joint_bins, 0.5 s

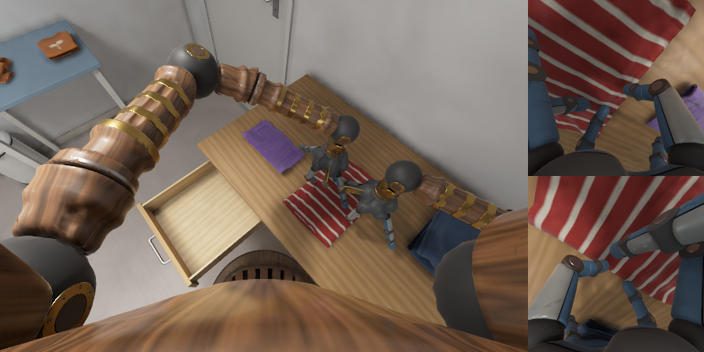R joints 96 69 -127 138 49 -84 111, 350 -351 808, 0 0 -100, 52 -85 0, 43, tips 0 -31 179, 144 0 159, 0 31 179, -145 0 159. L joints -7 81 -114 89 81 -67 37, 496 -226 808, 0 1 -100, -46 89 1, 44, tips 0 31 179, 146 0 157, 0 -32 179, -140 0 163. Torso joints 369. Base. Head 0 63. Camera 98 -4 1593, 45 0 -89, 0 -100 0

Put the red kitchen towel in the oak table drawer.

127 127 122 123 123 134 128 56 128 128 128 128 128 128 128 128 128 128 128 128 127 124 126 126 123 131 129 56 128 128 128 128 128 128 128 128 128 128 128 128 127 128 128 128 128 128
